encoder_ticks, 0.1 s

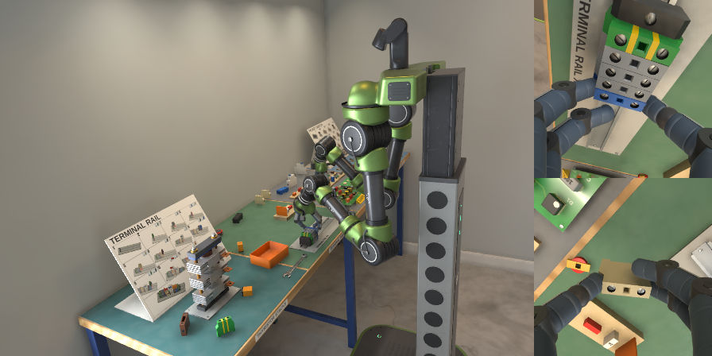R joints -3 3 133 -27 -103 -151, 458 -253 121, 0 0 -100, -76 65 0, 29, tips 0 -24 145, 12 16 144, -12 28 147. L joints -26 -13 135 -9 -85 -137, 383 47 58, -2 -32 -95, 98 20 -9, 28, tips 0 24 145, 12 -29 147, -12 -14 143. Torso joints 577. Base. Camera -293 1404 779, 51 -80 -31, -86 -51 -10
2019,2082,3558,1743,879,328,29,0,-24,145,12,16,144,-12,28,147,1752,1904,3585,1942,1082,485,28,0,24,145,12,-29,147,-12,-14,143,577,0,0,2048

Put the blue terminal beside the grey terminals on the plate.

2019,2083,3557,1743,879,328,14,0,-15,143,12,16,144,-12,13,143,1756,1891,3569,1943,1111,487,13,0,13,142,12,-10,141,-12,-15,143,577,0,0,2048
